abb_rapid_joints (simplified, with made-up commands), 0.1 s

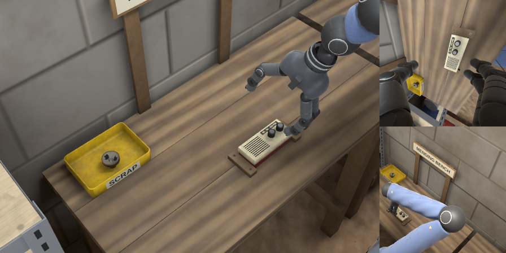R joints 142 26 -104 139 -60 14 18, 520 20 1002, 36 18 -91, -91 -14 -39, 116, tips 0 -70 177, 15 74 179, -15 64 178. Torso joints 460. Base. Camera 43 625 1820, 52 -39 -76, -63 -78 -3
MoveAbsJ [142.2,26.0,-103.7,139.3,-59.5,13.6,17.7], v10, fine, tool0;
g_MoveTo 116.3;
Set_thumb [0.0,-69.8,177.2];
Set_index [15.2,73.6,178.7];
Set_middle [-15.2,64.4,178.2];
Set_torso [460.2];
Set_base [0.0,0.0,0.0];

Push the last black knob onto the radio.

MoveAbsJ [144.9,28.8,-101.9,143.1,-58.9,6.3,20.1], v200, fine, tool0;
g_MoveTo 152.3;
Set_thumb [0.0,-87.8,178.2];
Set_index [15.2,90.5,178.0];
Set_middle [-15.2,86.4,179.2];
Set_base [0.0,0.1,0.0];
